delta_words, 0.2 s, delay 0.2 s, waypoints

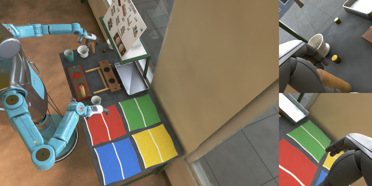R -129 1236 543, 0 100 0, 92 0 39, 96, tips 15 -12 123, 21 106 124, 4 106 125. L -245 1401 1244, 0 100 0, -92 0 -39, 57, tips 15 -11 124, 21 -83 125, 4 -82 125. Base. Camera 1500, 9 86 50, 99 -10 0

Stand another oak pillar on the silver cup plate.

R right 0 L left 4 down 2 away 7 tipaway 0 close 2t500497500i500503500m500502500 B500499500
